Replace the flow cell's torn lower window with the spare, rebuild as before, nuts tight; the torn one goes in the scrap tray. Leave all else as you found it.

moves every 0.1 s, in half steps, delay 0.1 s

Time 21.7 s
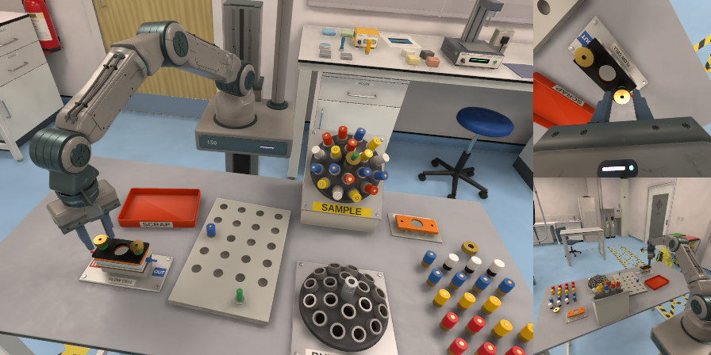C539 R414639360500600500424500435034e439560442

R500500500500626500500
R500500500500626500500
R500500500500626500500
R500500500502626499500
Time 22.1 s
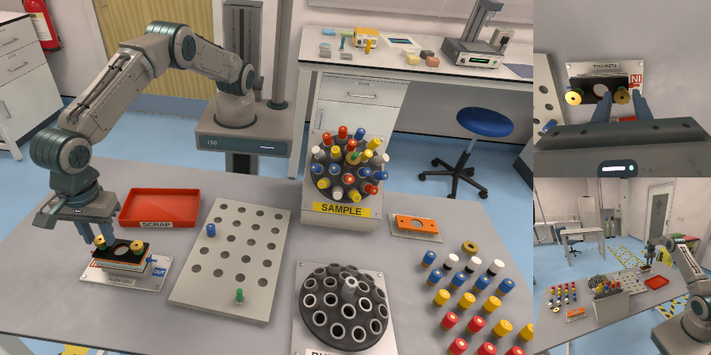C539 R414639360500600500402500519034e444560441

R500500500502626499500
R500502500500626500500
R500502500500626500500
R501502502500626500500
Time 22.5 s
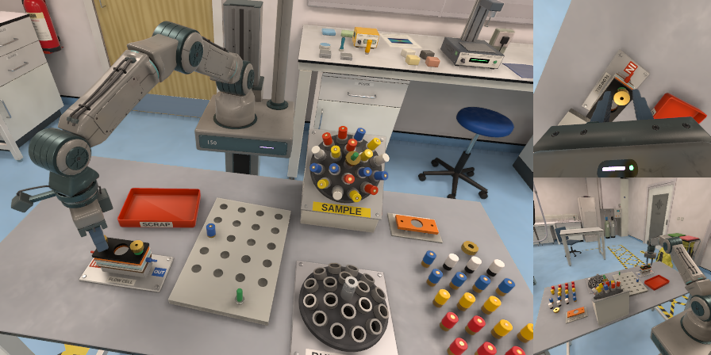C539 R414640360500600500453500588034e448561439

R500500500500626500500
R500500500500628500500
R500500500500628500500
R500500500502626499500
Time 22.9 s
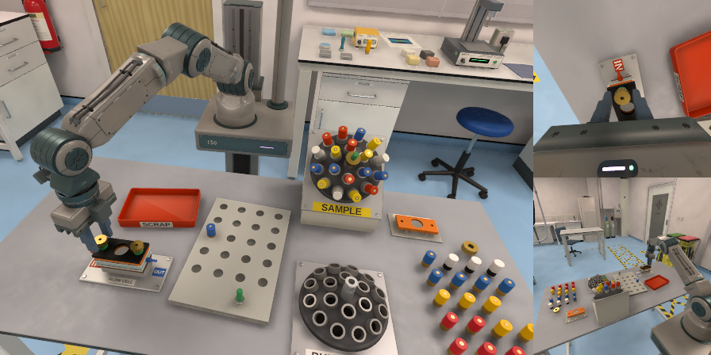C539 R414640360500600500540500591034e453561437

R500500500502626499500
R500500500500626500500
R500502500500614500500
R500500500500572500500
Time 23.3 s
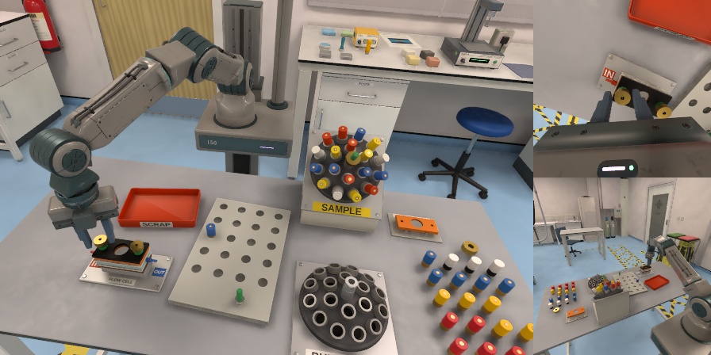C539 R414640360500600500597500526034e457563435

R500500500500516500485
R499498503500450500500
R498498501498400501500
R498498501498376501500
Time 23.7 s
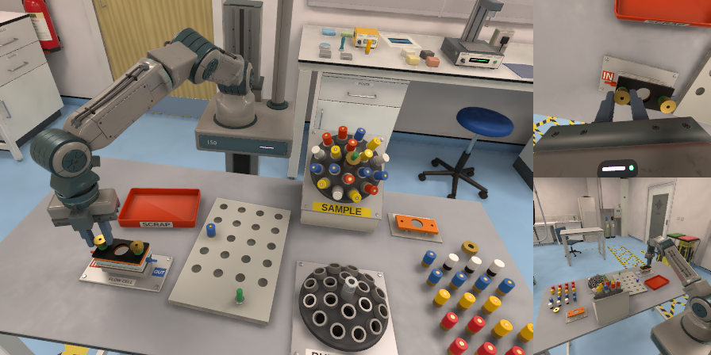C539 R414640360500600500596500529025e458564434

R498498501498372501500
R498498501500374500492
R498498501500374500500
R498498501498374501500
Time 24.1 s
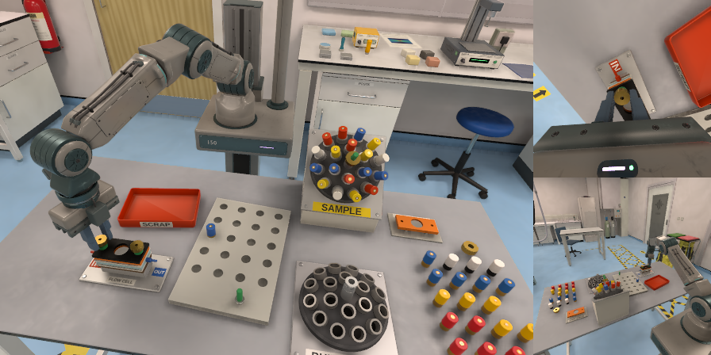C539 R414640360500600500537499593025e454562436

R498498501498374501500
R500498500498374501500
R500498500500372500500
R500498500500372500500
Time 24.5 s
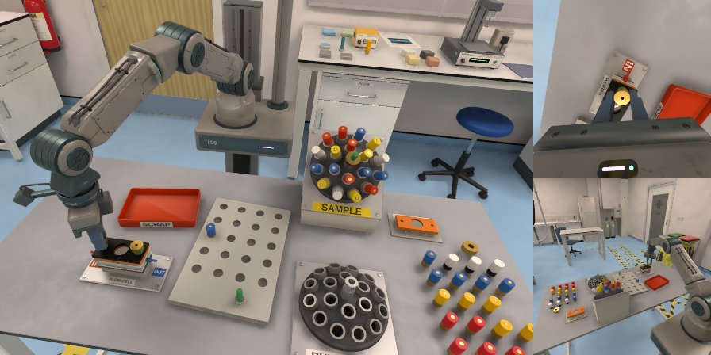C539 R414640360500600501451499587025e449561438

R498498501499374498500
R498498501500374500500
R498498501498374501500
R500498500497374499500
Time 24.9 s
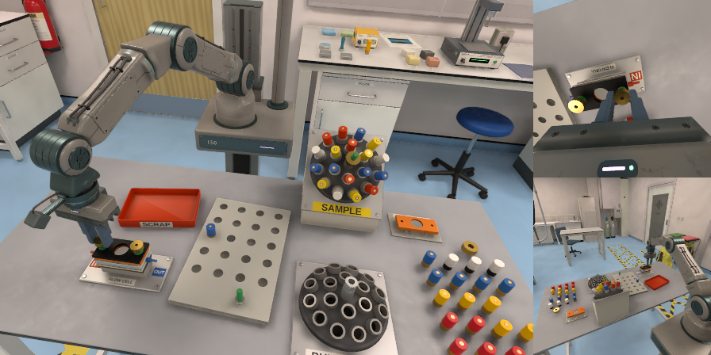C539 R414640360500600501401500516025e445560440

R500498500500372500500
R500498500500372500500
R500498500500374500500
R500496500498374501500
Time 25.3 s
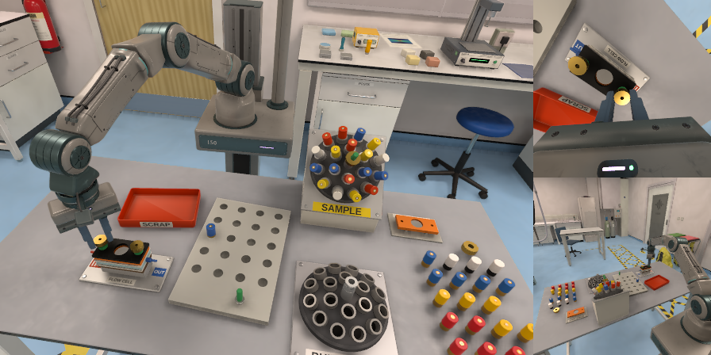C539 R414640360500600501426500432025e440561442

R500496500498374501500
R500494500500374500500
R500494500499374498500
R500492500497372499500
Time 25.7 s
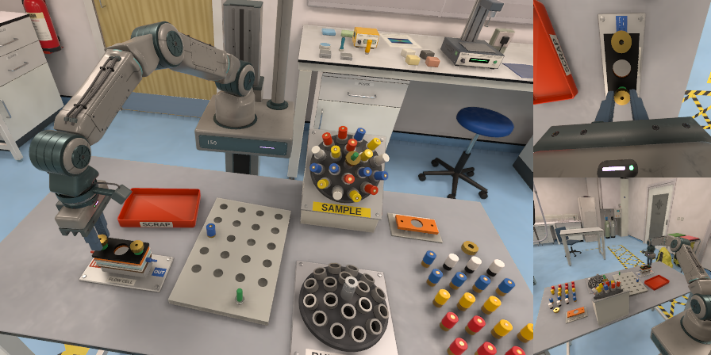C539 R414640360500600501506501400025e436562443

R500492500498384501500
R498492501497428499500
hold
R499492503500496500500
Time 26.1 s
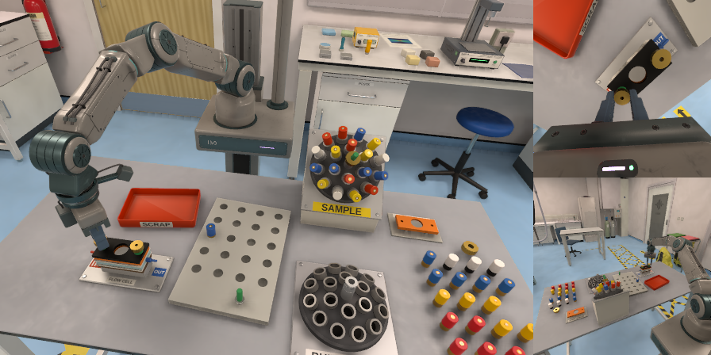C539 R414640360500600500566500425025e432563444

hold
hold
R501498502
hold
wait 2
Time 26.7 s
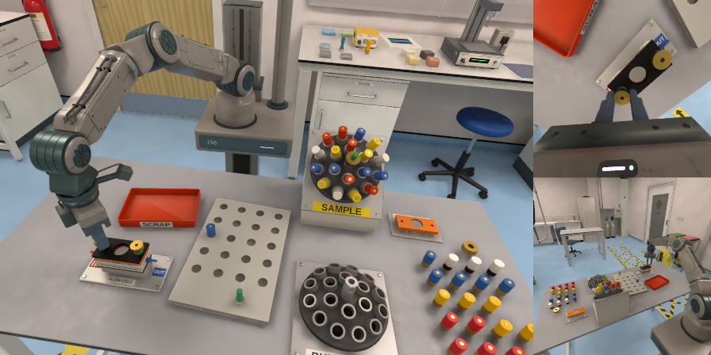C539 R414640360500600501566500425024e432563444

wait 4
R500500500500500500510
hold
hold
hold
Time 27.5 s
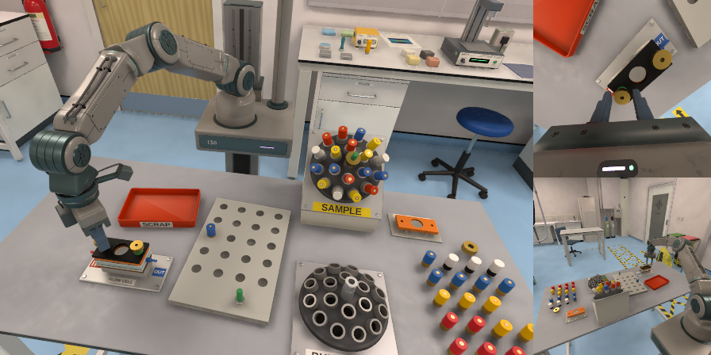C539 R414640360500600500566500425034e432563444

R501500502500502500500
R501496502500536500500
R498494501500584500500
R500494500500616500500
R500498500500624500500
